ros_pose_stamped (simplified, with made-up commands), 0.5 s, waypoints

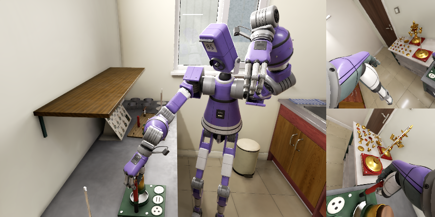R 700 -253 171, -2 -9 -100, 94 -34 2, 11, tips 15 32 124, 24 58 125, 6 58 125, -10 43 56. L 586 121 620, 0 0 -100, -100 0 0, 96, tips 15 12 123, 21 -106 124, 4 -106 125, -13 -107 122. Base. Camera 1240 104 783, -85 -36 -38, -39 92 0
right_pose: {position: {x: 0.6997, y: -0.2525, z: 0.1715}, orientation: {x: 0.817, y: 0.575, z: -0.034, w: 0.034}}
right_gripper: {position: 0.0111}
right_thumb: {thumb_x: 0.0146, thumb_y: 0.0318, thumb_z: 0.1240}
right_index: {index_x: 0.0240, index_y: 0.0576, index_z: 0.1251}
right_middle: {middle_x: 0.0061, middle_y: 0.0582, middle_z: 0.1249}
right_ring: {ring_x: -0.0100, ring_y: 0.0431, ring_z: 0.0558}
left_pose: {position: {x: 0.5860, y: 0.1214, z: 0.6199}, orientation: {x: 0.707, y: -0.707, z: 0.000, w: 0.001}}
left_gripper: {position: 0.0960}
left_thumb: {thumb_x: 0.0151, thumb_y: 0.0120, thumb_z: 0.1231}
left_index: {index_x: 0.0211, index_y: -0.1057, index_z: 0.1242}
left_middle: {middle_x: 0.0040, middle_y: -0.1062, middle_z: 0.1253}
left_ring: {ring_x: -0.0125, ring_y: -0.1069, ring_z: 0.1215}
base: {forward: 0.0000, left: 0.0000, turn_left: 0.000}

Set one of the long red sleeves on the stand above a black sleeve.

right_pose: {position: {x: 0.6996, y: -0.2524, z: 0.1717}, orientation: {x: 0.817, y: 0.575, z: -0.033, w: 0.034}}
right_gripper: {position: 0.0146}
right_thumb: {thumb_x: 0.0147, thumb_y: 0.0306, thumb_z: 0.1240}
right_index: {index_x: 0.0242, index_y: 0.0603, index_z: 0.1255}
right_middle: {middle_x: 0.0062, middle_y: 0.0595, middle_z: 0.1250}
right_ring: {ring_x: -0.0100, ring_y: 0.0431, ring_z: 0.0557}
left_pose: {position: {x: 0.5858, y: 0.1217, z: 0.6200}, orientation: {x: 0.707, y: -0.707, z: 0.001, w: 0.001}}
